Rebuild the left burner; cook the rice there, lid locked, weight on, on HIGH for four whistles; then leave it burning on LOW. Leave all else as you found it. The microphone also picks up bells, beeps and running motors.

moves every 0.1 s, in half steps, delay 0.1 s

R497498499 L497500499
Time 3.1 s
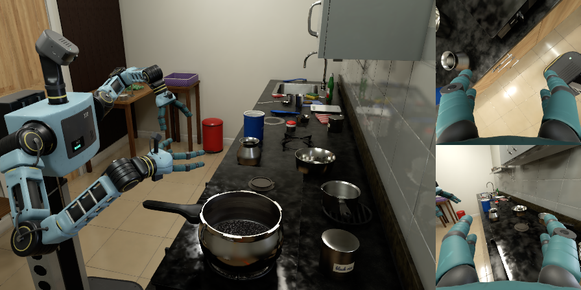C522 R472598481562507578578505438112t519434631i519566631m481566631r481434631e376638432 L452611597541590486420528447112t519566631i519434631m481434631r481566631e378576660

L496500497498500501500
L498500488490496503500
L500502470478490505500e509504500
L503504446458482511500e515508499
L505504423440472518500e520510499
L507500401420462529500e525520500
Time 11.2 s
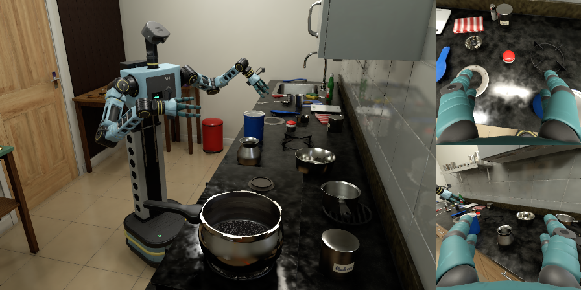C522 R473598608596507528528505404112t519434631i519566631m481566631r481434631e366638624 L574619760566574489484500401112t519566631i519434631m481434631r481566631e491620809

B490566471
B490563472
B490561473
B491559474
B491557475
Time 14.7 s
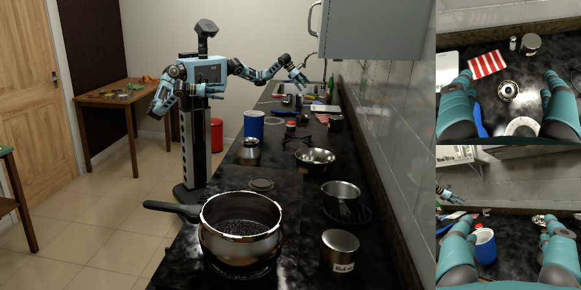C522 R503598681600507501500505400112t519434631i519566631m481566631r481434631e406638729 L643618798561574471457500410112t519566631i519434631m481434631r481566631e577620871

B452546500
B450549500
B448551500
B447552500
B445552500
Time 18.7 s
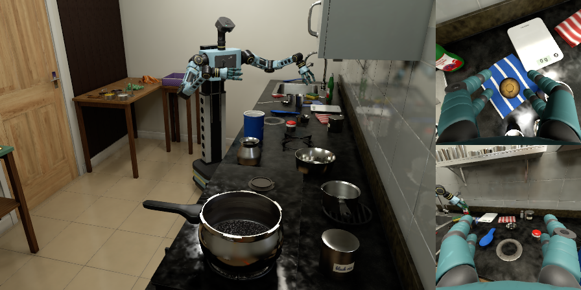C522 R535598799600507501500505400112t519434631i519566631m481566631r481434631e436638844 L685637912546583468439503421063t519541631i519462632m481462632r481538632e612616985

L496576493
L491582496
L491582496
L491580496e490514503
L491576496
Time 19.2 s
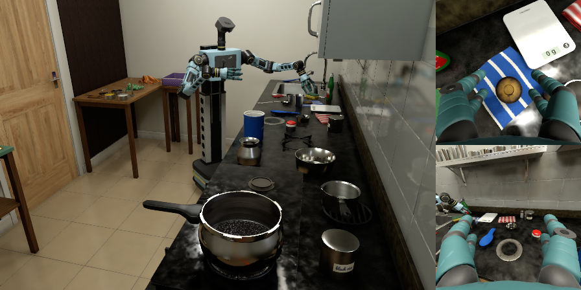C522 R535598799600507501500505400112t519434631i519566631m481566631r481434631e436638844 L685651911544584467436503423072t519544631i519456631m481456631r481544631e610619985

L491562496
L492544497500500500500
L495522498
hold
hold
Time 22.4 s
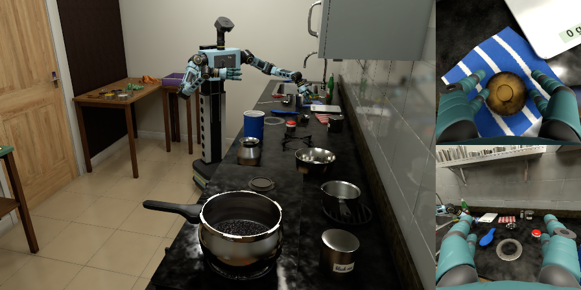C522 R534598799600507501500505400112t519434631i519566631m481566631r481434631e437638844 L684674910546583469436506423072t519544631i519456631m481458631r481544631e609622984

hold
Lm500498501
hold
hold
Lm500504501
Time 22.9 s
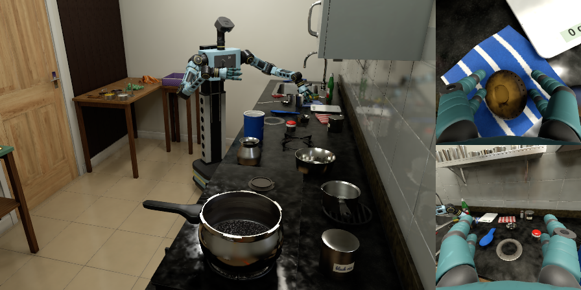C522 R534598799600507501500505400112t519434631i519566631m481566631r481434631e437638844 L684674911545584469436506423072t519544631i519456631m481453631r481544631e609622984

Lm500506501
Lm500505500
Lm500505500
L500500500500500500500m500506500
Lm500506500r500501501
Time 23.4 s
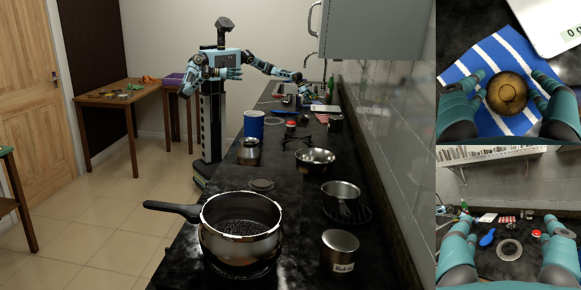C522 R534598799600507501500505400112t519434631i519566631m481566631r481434631e437638844 L684675910543584467436503423072t519544631i519456631m481453632r481544631e608622984

hold
Lm500506500
hold
hold
L498498501500500500500m500505500
Lm500505499r500498500
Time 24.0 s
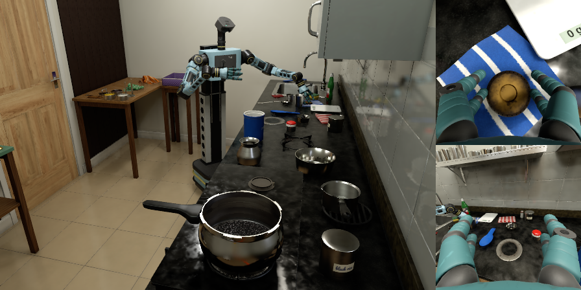C522 R534598799600507501500505400112t519434631i519566631m481566631r481434631e436638844 L685675910543584467436503423072t519544631i519456631m481455631r481546631e608622984

Lr500497500
hold
L498500501t500504500i500496500m500499500r500499500
L497506504
L497510504501500497500m500498501r500500501
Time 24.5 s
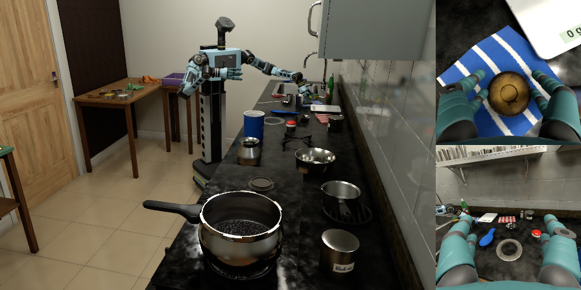C522 R535598799600507501500505400112t519434631i519566631m481566631r481434631e436638844 L685675910543584467436502423076t519546631i519454631m481456631r481547631e608622984

L497510504m500498501r500500501
Lm500498501
L500510504m500498500
Lr500501500
hold
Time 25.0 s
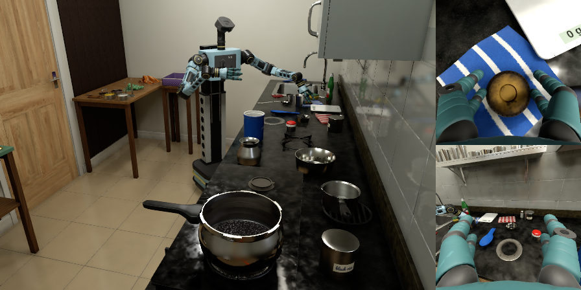C522 R534598799600507501500505400112t519434631i519566631m481566631r481434631e436638845 L685675910543583466436502423080t519548631i519452631m481453631r481548631e608623984

hold
L499506503504500498500
L499500503
L499490503t500497500i500503500m500503500r500496500
L496480502t500492500i500513500m500513500r500486500
L496470500t500479498i500532496m500532496r500467496
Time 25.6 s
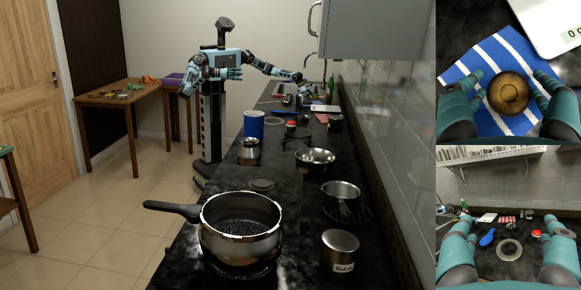C522 R534598799600507501500505400112t519434631i519566631m481566631r481434631e437638844 L685675911543584467436502423079t519548631i519452631m481453631r481548631e608623984

L492472497t500481498i500530496m500530496r500469496
L493480495t500506500i500491500m500492500r500507500
L494488492r500520501
L494492492r500521501
L493494495r500509500
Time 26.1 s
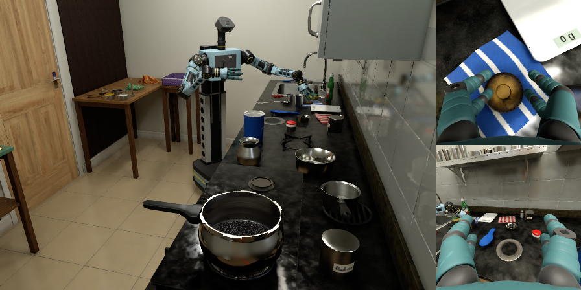C522 R535598799600507501500505400112t519434631i519566631m481566631r481434631e436638844 L684670910544584467436504423064t519542631i519462631m481461632r481539631e608622985

hold
hold
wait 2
L499500503
L500500504
L502502508
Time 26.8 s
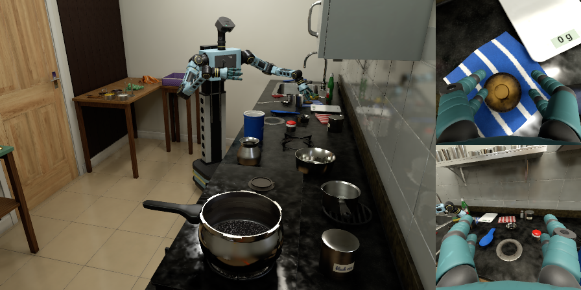C522 R535598799600507501500505400112t519434631i519566631m481566631r481434631e436638844 L683670909544584467436504423072t519544631i519456631m481456631r481545631e608622985

L502504508
L502508508
L500512504
L499516503
L498518501
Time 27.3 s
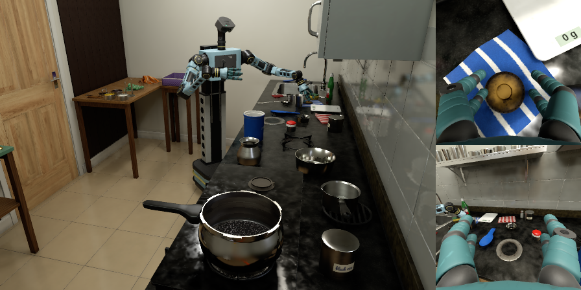C522 R535598799600507501500505400112t519434631i519566631m481566631r481434631e436638844 L684672910544584467436503423072t519544631i519456631m481456631r481545631e608622985

L498518501
L498518501
L498522501
L499524503
Lm500502501
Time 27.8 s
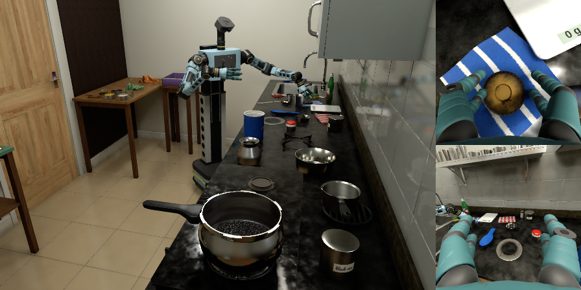C522 R534598799600507501500505400112t519434631i519566631m481566631r481434631e436638845 L684674910545583468436505423072t519544631i519456631m481454630r481545631e608623984

hold
Lm500504501
hold
Lm500508502
Lm500509502
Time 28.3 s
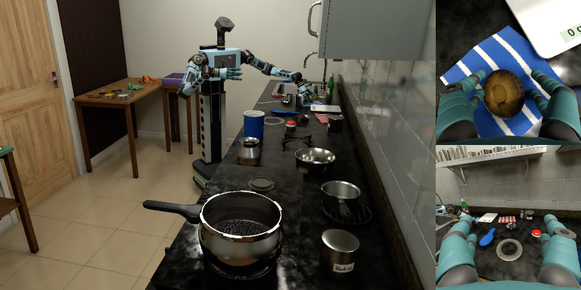C522 R534598799600507501500505400112t519434631i519566631m481566631r481434631e437638844 L684674910545583469436506423072t519544631i519456631m481450630r481545631e608623984

L501516502m500510502r500499500
L503514505m500511502e501498502
L506512506497500504500m500512502
L506510508m500512502
L506508508497500504500t500497500i500504500m500508501r500495500
L506508508498500505500t500487499i500520498m500521499r500480498
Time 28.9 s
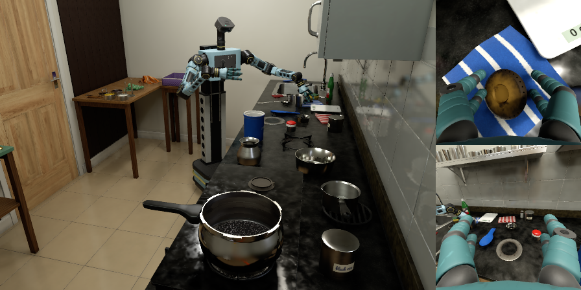C522 R534598799600507501500505400112t519434631i519566631m481566631r481434631e437638844 L685674911545584469436506423072t519544631i519456631m481454631r481545631e609622984

L507508505504500512500t500476496i500536492m500536494r500464493
L508508503510498519500t500501500i500497500m500502501r500502500
L506508499516498526500t500510501r500514501
L506506499518498529500t500513501m500494501r500522502
L505502502515498524500t500505500m500496501r500516500
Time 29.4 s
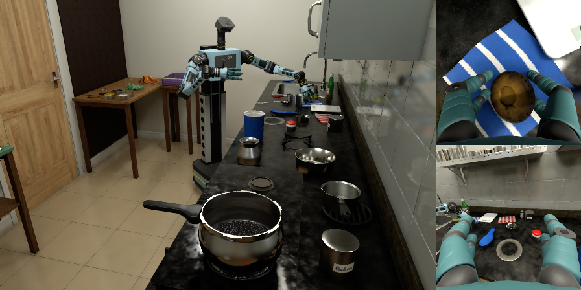C522 R534598799600507501500505400112t519434631i519566631m481566631r481434631e437638844 L687675912537590476436505423058t519539631i519465631m481460631r481534630e613619981

Lt500501500m500498500r500515500
L499500503504500507500t500499500i500499500m500499500r500511500
L499498503m500501500r500506500
Lm500502500r500501500
Lm500503500r500496501
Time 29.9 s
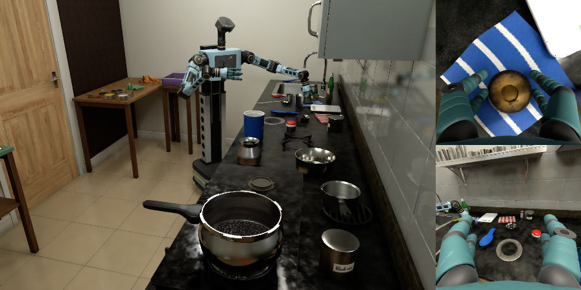C522 R535598799600507501500505400112t519434631i519566631m481566631r481434631e436638844 L687676912528594481436503423066t519541631i519459631m481457631r481550631e617616976

L498500501501500502500t500497500i500503500m500505500r500494501
L501500502507500510500i500505500
L504502503515498519500t500494500i500509500m500509500r500490501
L505502502521498527500
L507504501522498529500
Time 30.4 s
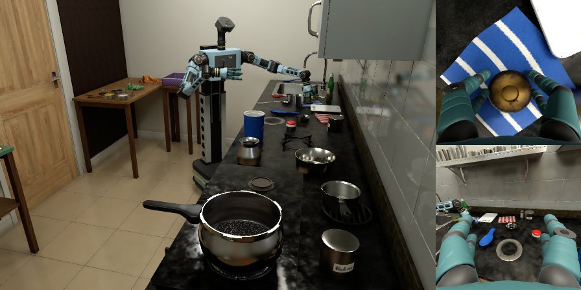C522 R534598799600507501500505400112t519434631i519566631m481566631r481434631e436638844 L688676912522597485436503423055t519537631i519465631m481459631r481548631e618616973

L504502500521500527500
L504502500518500525500
L504500503514500518500i500501499
L505498504508500511500r500491500
L504498507504500507500
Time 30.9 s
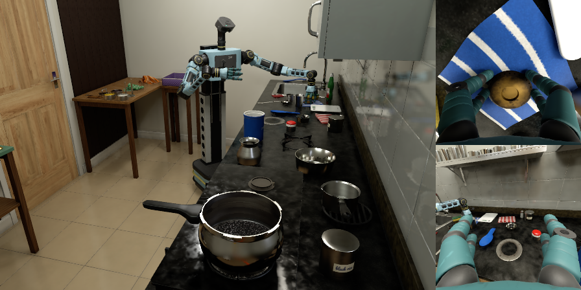C522 R535598799600507501500505400112t519434631i519566631m481566631r481434631e436638844 L689677913503600498436501423050t519535631i519469631m481459631r481548631e622618956

L503498505503500505500
L500498504502500504500
L499498503
hold
hold
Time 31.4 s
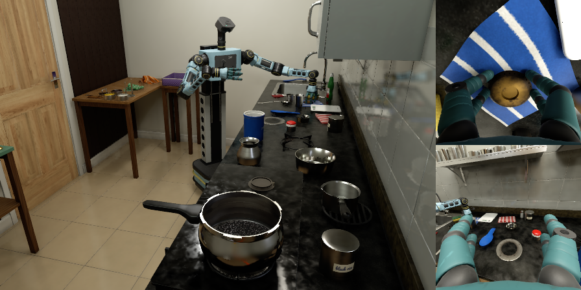C522 R535598799600507501500505400112t519434631i519566631m481566631r481434631e436638844 L689676914500600500436500423050t519535631i519469630m481460631r481546631e623617952

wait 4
L496496502498500496500i500499501m500506500
L496490500494500494500t500503500i500495501m500503500r500495500
L493486499493500490500t500508500i500489501m500498500r500497500
L493482499490500489500t500509500i500488500m500496500r500499500
L491484500486500482500m500495500
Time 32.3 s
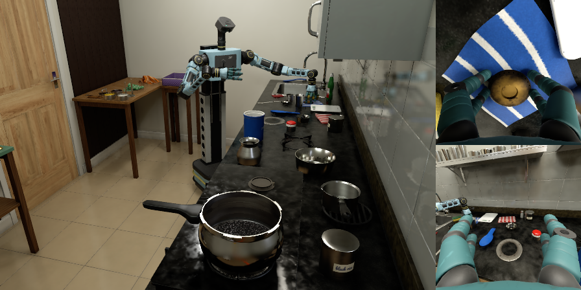C522 R535598799600507501500505400112t519434631i519566631m481566631r481434631e436638844 L689675913504600498436500423061t519540631i519462631m481459632r481544631e623617955

L489484501481500476500
L488484502476500467500m500499500
L485484501472502465500e478460604
L483486498471502463500
L482486496471502463500
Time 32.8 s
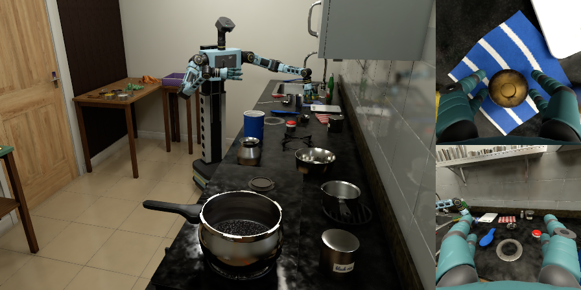C522 R535598799600507501500505400112t519434631i519566631m481566631r481434631e436638844 L688672913521597485437502423072t519544631i519456631m481455632r481545631e619614972

L483488498472502465500
L486490503477502469500
L492492506484500479500
hold
hold
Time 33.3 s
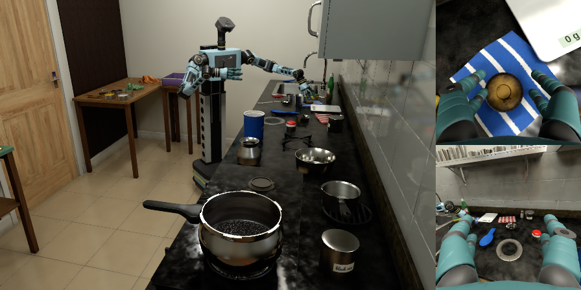C522 R535598799600507501500505400112t519434631i519566631m481566631r481434631e436638844 L686670912543584468436503423072t519544631i519456631m481455632r481545631e611617986

hold
hold
hold
L496504502e503494501
L496508502
L498512501
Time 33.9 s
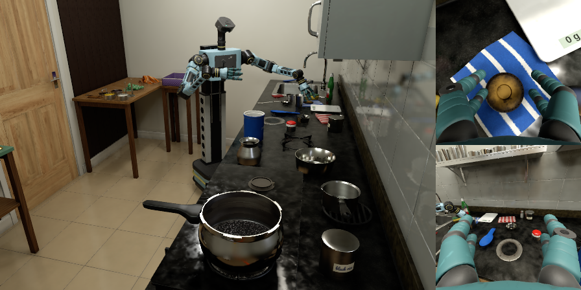C522 R535598799600507501500505400112t519434631i519566631m481566631r481434631e436638844 L686670912544584467436503423072t519544631i519456631m481455632r481545631e610618986

L498514501
L500516500
L499516503
L499516503
L499518503
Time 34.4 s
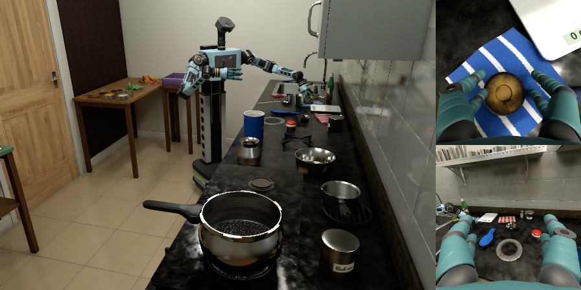C522 R534598799600507501500505400112t519434631i519566631m481566631r481434631e436638844 L686673912544584467436504423072t519544631i519456631m481456631r481545631e610618986

L501522502
L501524502
hold
hold
hold
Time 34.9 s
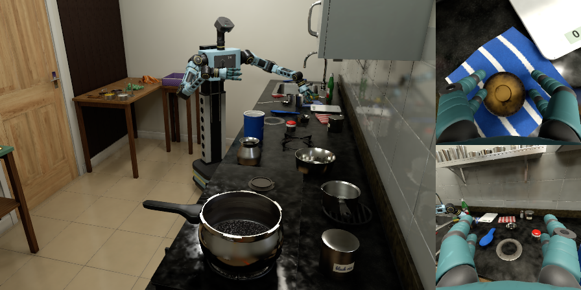C522 R534598799600507501500505400112t519434631i519566631m481566631r481434631e437638844 L686674912545584469436506423072t519544631i519456631m481454630r481545631e611617985

hold
L500520504m500503501
hold
Lm500507502
Lm500508502
L500518504m500509502
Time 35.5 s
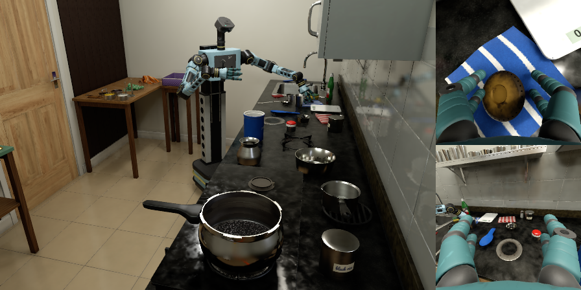C522 R534598799600507501500505400112t519434631i519566631m481566631r481434631e437638844 L686674912545584469436506423072t519544631i519456631m481451630r481545631e611618985

L501520506m500510502
L502522508494500506500m500511502
L502524508m500511502r500499500
Lm500511502
Lm500511502
Lm500512502r500498500
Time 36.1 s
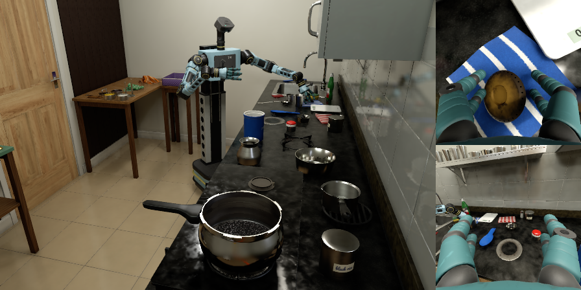C522 R534598799600507501500505400112t519434631i519566631m481566631r481434631e437638844 L687674913545583468436506424072t519544631i519456631m481453630r481546631e611618985

hold
Lm500513502
Lr500497500
L500522504t500489500i500511500m500504501r500487500
L503522505t500493500i500510500m500512501r500490500
L504520507
L505518509494498506500m500511501
L505516509m500510501
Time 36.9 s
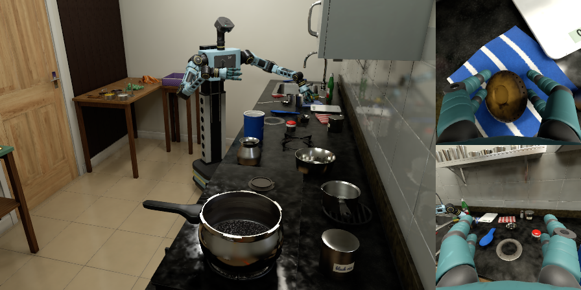C522 R534598799600507501500505400112t519434631i519566631m481566631r481434631e437638844 L687674913545584468436505424056t519537631i519465631m481455630r481537631e611618985

L505516509
L504514507t500493499i500508499m500515500r500491499
L504512507t500492499i500510499m500516500r500490499
L502512508496500505500t500491499i500511498m500518500r500489499
L500512504t500501501i500496501m500507502r500503501
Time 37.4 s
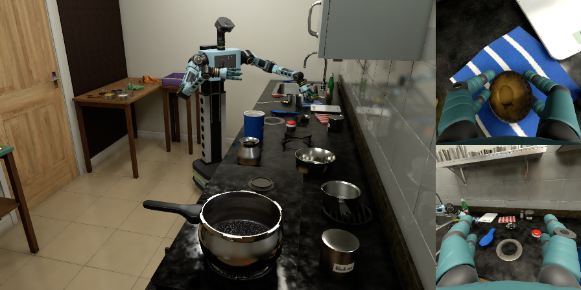C522 R534598799600507501500505400112t519434631i519566631m481566631r481434631e437638844 L688674915545583468436505423045t519532630i519471631m481461630r481530630e610618985

Lt500503501i500493501m500506502r500506501
Lm500507502r500507501
Lm500508501
Lm500509501r500501500
L498516501498500505500m500510501
L500516500505500513500m500511501r500499500
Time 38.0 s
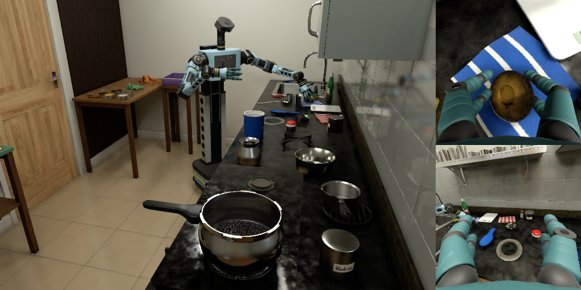C522 R534598799600507501500505400112t519434631i519566631m481566631r481434631e437638844 L689674915544584468436504423050t519533631i519468631m481463631r481534631e610618986

L501518497513498525500
L504518498520498533500m500512500
L504518500523498535500m500513500r500499500
L505518502523498535500m500514500
L505516504521498536500t500496500i500503500m500506500r500499500
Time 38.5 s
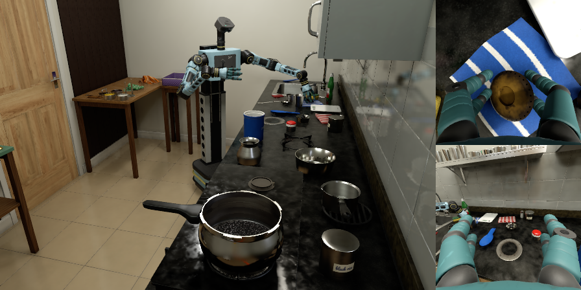C522 R534598799600507501500505400112t519434631i519566631m481566631r481434631e437638844 L689675915533592478436504424050t519534631i519467631m481463631r481534631e617612979

L505514504518498534500t500494499i500509499m500510499r500490499
L502512504515498528500m500508499
L503506505515498524500t500496499i500508499m500510499r500489499
L503502505514500522500t500493499i500509498m500513498r500486498
L504500507513500520500t500502501i500495501m500503500r500500501
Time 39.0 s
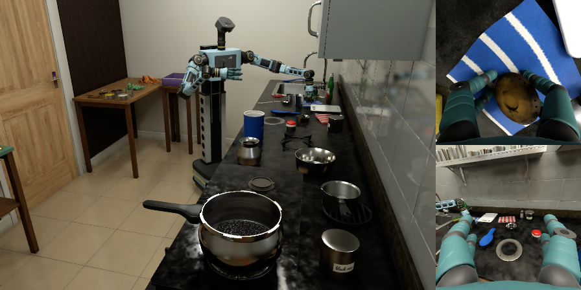C522 R535598799600507501500505400112t519434631i519566631m481566631r481434631e436638844 L690677916512599492436502423036t519528630i519475630m481467631r481530631e621615965

L503498505512500519500r500504501
L500498504509500513500t500505501r500505501
Lm500502500r500503500
Li500498500
Lm500502500
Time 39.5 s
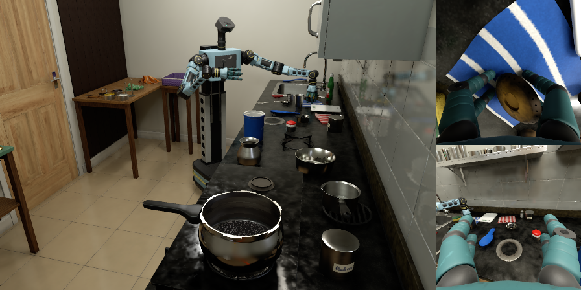C522 R535598799600507501500505400112t519434631i519566631m481566631r481434631e436638844 L691677917500600500436500423042t519529631i519471631m481469631r481531631e623615953

hold
Lm500502500r500499500
hold
L497496504t500498500i500503500m500503500r500497500
L497492506t500493498i500511498m500510498r500490498
L498488510t500488497i500519495m500518495r500481496
L497488511t500486496i500522493m500523493r500477494
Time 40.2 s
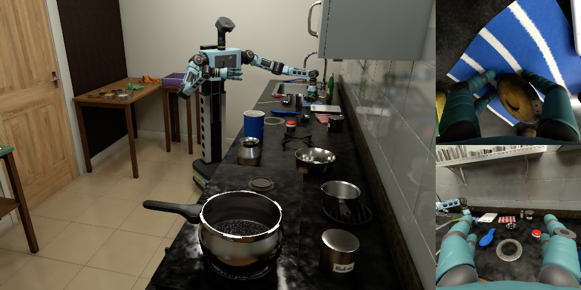C522 R535598799600507501500505400112t519434631i519566631m481566631r481434631e436638844 L691676917500600500436500423038t519527631i519473631m481472631r481530631e623615954

L497488511t500493498i500511496m500513496r500487496
L496490509t500505503i500491504m500494503r500505503
L496488509t500508504i500486505m500489504r500510504
L493484508m500489504r500510504
L490484507t500502500i500495501m500496501r500507502
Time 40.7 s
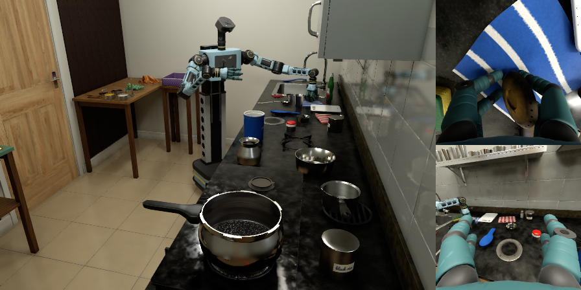C522 R535598799600507501500505400112t519434631i519566631m481566631r481434631e436638844 L691674919500600500436500423025t519522631i519481630m481480630r481520630e623614956

L488484507i500499500r500503501
L489484506i500501500m500501500
L489484506t500499500m500501500r500498500
L491486505
Lr500497499
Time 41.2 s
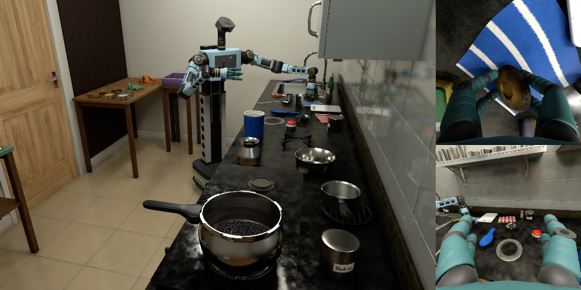C522 R535598799600507501500505400112t519434631i519566631m481566631r481434631e436638844 L689671920500600500436500423031t519524631i519476631m481476631r481526632e623613959

Lr500497499
Lr500497499
hold
L496498500
hold
